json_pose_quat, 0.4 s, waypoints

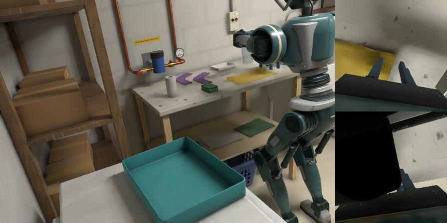R 359 -124 924, 0 6 -100, -3 -100 -6, 45. L 462 -129 921, 0 5 -100, -2 -100 -5, 44. Base. Camera -939 1079 1390, 88 -30 -38, -37 -92 -14
{"right": {"position": [0.359, -0.124, 0.924], "rotation": [0.028, -0.999, 0.016, 0.000], "gripper": 0.045}, "left": {"position": [0.462, -0.129, 0.921], "rotation": [0.025, -1.000, 0.012, -0.002], "gripper": 0.044}, "base": [0.000, 0.000, 0.000]}

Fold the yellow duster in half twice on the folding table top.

{"right": {"position": [0.358, -0.124, 0.894], "rotation": [0.028, -0.999, 0.017, -0.001]}, "left": {"position": [0.460, -0.131, 0.893], "rotation": [0.025, -1.000, 0.013, -0.002]}}
